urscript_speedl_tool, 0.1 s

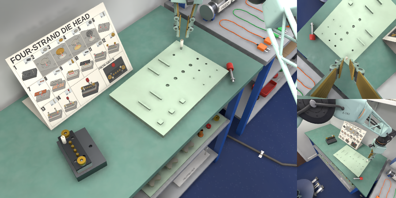R 148 927 1076, 0 100 0, -99 0 11, 25. Camera 1041, 0 79 61, 100 0 0

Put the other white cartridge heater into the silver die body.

speedl(in_tool([-0.005, 0.002, 0.040, 0.00, 0.00, 0.00]), a=5)
rq_move(219)
